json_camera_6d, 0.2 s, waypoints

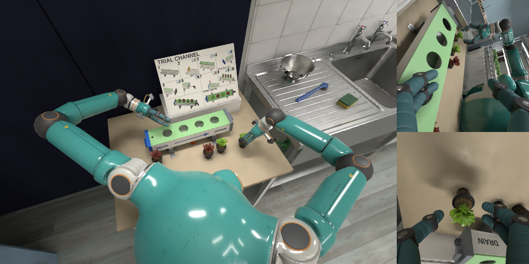R 256 26 994, -20 36 91, -76 54 -37, 63, tips 0 -41 146, 12 39 147, -12 40 146. L -146 -51 925, 88 44 15, 21 -8 -98, 83, tips 0 51 146, 12 -49 147, -12 -49 147. Base. Camera 933, -2 -59 -81
{"right": {"position": [0.256, 0.026, 0.994], "rotation": [0.625, 0.762, -0.167, -0.755, 0.537, -0.375], "gripper": 0.063, "thumb": [0.000, -0.041, 0.146], "index": [0.012, 0.039, 0.147], "middle": [-0.012, 0.040, 0.146]}, "left": {"position": [-0.146, -0.051, 0.925], "rotation": [0.422, -0.892, 0.164, 0.205, -0.083, -0.975], "gripper": 0.083, "thumb": [0.000, 0.051, 0.146], "index": [0.012, -0.049, 0.147], "middle": [-0.012, -0.049, 0.147]}, "base": [0.000, 0.000, 0.000]}

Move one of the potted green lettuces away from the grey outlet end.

{"right": {"position": [0.248, 0.033, 1.020], "rotation": [0.625, 0.762, -0.166, -0.756, 0.539, -0.373], "gripper": 0.064, "thumb": [0.000, -0.041, 0.146], "index": [0.012, 0.040, 0.146], "middle": [-0.012, 0.040, 0.146]}, "left": {"position": [-0.146, -0.051, 0.924], "rotation": [0.421, -0.892, 0.164, 0.205, -0.082, -0.975], "gripper": 0.083, "thumb": [0.000, 0.051, 0.146], "index": [0.012, -0.050, 0.147], "middle": [-0.012, -0.050, 0.146]}, "base": [0.000, 0.000, 0.000]}
